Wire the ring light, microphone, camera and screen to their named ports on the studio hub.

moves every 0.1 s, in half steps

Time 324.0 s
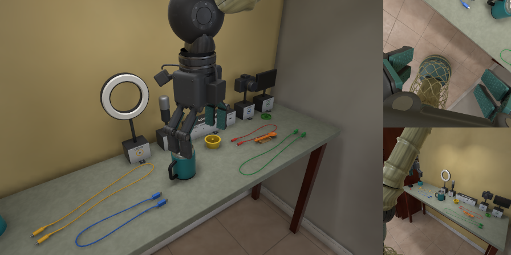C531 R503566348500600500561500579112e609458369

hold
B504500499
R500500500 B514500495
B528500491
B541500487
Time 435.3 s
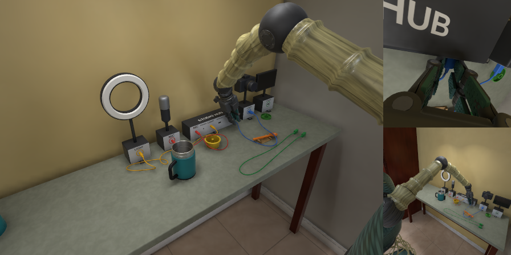C531 R552645511531592522577462551018e556522402

hold
R500500498498500500516
hold
hold
hold
R498498500
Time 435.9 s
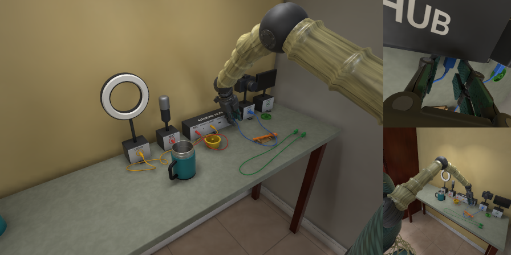C531 R552645511531593521577462551034e557522402

R497490495
R496478489500500500540
R501464482500504500540
R510458477500510502540e500468478
R530464479497520506500e510468488
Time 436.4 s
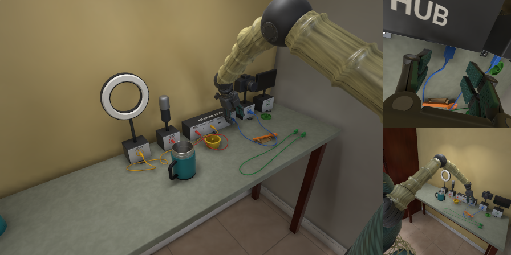C531 R553638507531593520579463548076e557516399

R554478481497532508500e524474502
R579490482494544511500e540474513
R593496478494552513500e549474521
R602494478496556513500
R604496476498556514500
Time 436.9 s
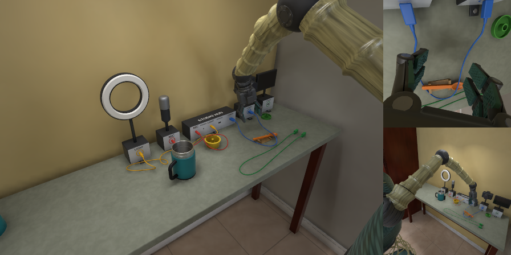C531 R574635502526596504596473513075e567508402

R602500476499556516500
R604500478501558516500
R604502478501558514500
R602502478503556515500
R600508477506556513500
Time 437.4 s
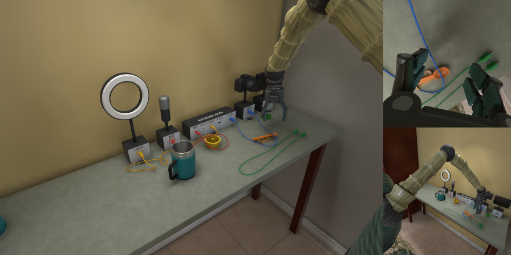C531 R599635496513599496593486466075e585500406

R599510479506556513500
R587516481506550511500
R574518485507544507500
R551516487505532505500
R532510492504518503500
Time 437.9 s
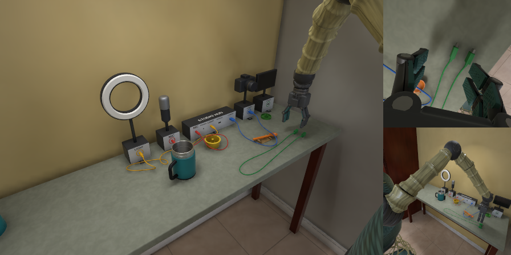C531 R623640490500600499567499425075e600496409

R515504497502508500500
hold
hold
hold
R500500500495500505460
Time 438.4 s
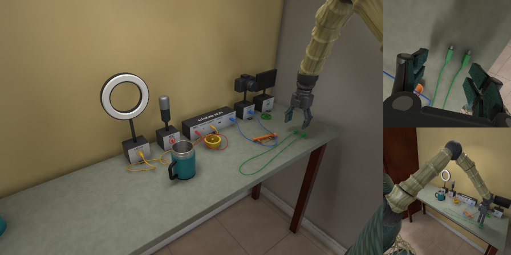C531 R625641490500600500564500423075e601496409

R504502503490500512460
R509508508482498523460
R512510510474498532477e597534546
R516512511469500539500e612552555
R516514511466500543500
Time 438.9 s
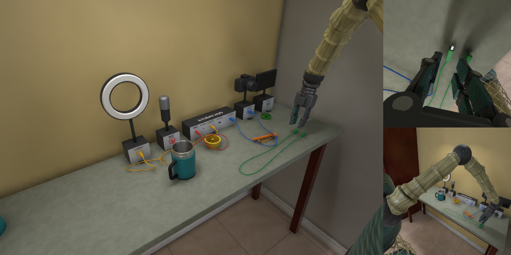C531 R627643492478596481564500423029e621502419

R513512508469498537500
R509512506477498528500
R498516498487500518500
R490522490494500509500
R486520487
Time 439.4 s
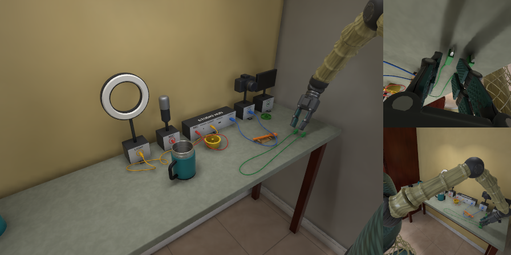C531 R628647493458583464565500424029e637516427

R488518488
hold
R498504498500500500471
hold
hold
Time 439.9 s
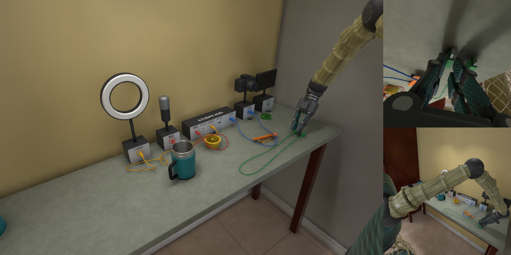C531 R627650491457583464565500424010e637517428

hold
hold
hold
R502496500501502494500
R506494503504502487500
R509490508511502475500
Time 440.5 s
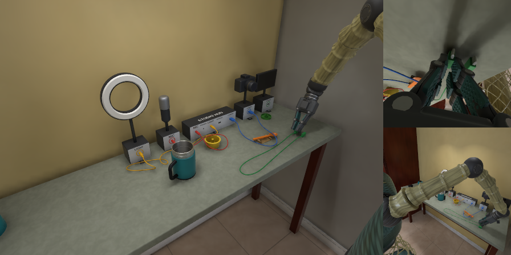C531 R628650492461585465564498423010e635515427

R512486510517502464500
R516484513521502453500
R518484513524504447500
R518486513526506444500
R516488513526508444500
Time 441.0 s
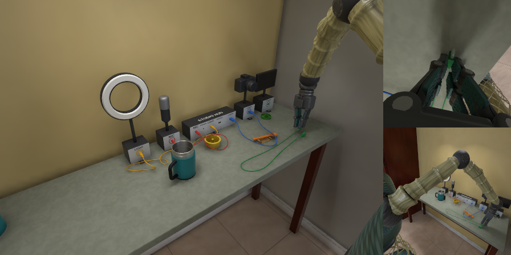C531 R632647495493598481560489420010e606508420

R514490511526506446500e333532459
R514492513524504445500e331554457
R512496512523502443500
R510500514521498441500
R507502516517494440500
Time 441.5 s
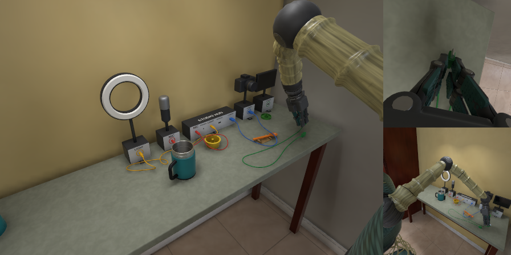C531 R636644499546589504548479415010e564524409

R507504516515492440500
R509508518510490443500
R513512521506488446500
R520512526496490455500
R525512531488492463500
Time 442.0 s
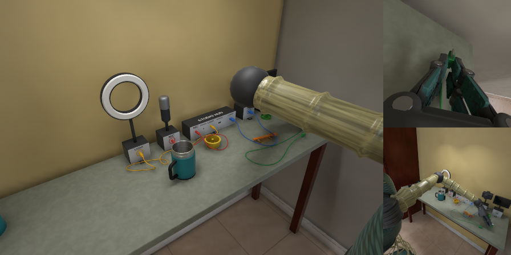C531 R640646505581557514541462417010e539562401

R525508529487496473500
R521506520489498484530
R510502510493498493500
hold
hold
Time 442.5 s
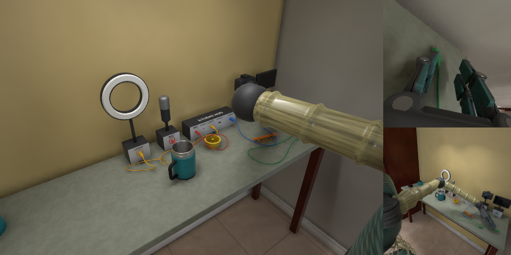C531 R644647510588546512537449422040e542572404

R498498500
R494490499
R488480498500500500535
R484474497499498504500
R486474497501494508500
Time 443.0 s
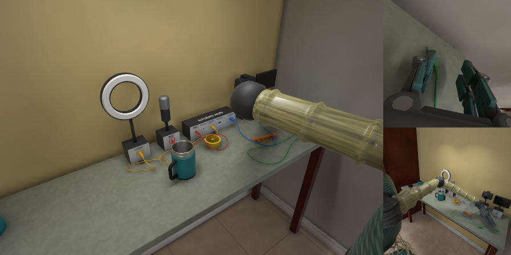C531 R642645510588546512537449422048e541569403

R494482499501490516500
R500492498500486524500
R504494499496480532500
R502496498495476538500
R504494499493474541500
